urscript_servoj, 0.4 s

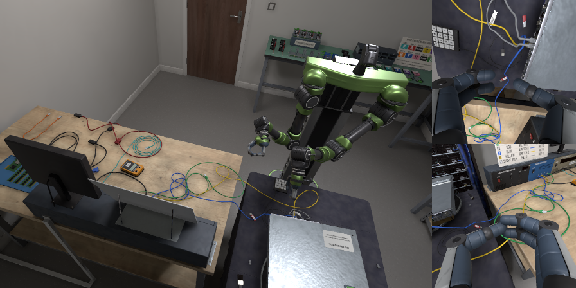R joints 61 -7 141 72 -93 58, 431 -469 1040, 86 -36 -35, -39 -92 0, 0, tips 0 -5 128, 12 3 130, -12 3 130. L joints -45 58 60 -33 -89 -136, 628 -237 1028, 5 1 -100, 99 12 5, 27, tips 0 23 129, 12 -21 130, -12 -22 130. Torso joints 547. Base. Camera 1466 -524 2107, -70 -11 -70, -24 97 8
servoj([1.0636, -0.1305, 2.4569, 1.2573, -1.6297, 1.0058]) # right
rq_move(255) # right
set_thumb([0.000, -0.005, 0.128]) # right
set_index([0.012, 0.003, 0.130]) # right
set_middle([-0.012, 0.003, 0.130]) # right
servoj([-0.7882, 1.0130, 1.0460, -0.5716, -1.5470, -2.3697]) # left
rq_move(200) # left
set_thumb([0.000, 0.023, 0.129]) # left
set_index([0.012, -0.021, 0.130]) # left
set_middle([-0.012, -0.022, 0.130]) # left
set_torso([0.547])
set_base([0.000, 0.000, 0.0000])

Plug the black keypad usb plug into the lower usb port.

servoj([1.0641, -0.1358, 2.4515, 1.2571, -1.6273, 0.9957]) # right
set_thumb([0.000, -0.004, 0.128]) # right
set_index([0.012, 0.002, 0.130]) # right
set_middle([-0.012, 0.002, 0.129]) # right
servoj([-0.7883, 1.0100, 1.0428, -0.5720, -1.5418, -2.3663]) # left
set_thumb([0.000, 0.022, 0.130]) # left
set_index([0.012, -0.022, 0.130]) # left
set_torso([0.505])
set_base([0.000, 0.000, 0.0002])
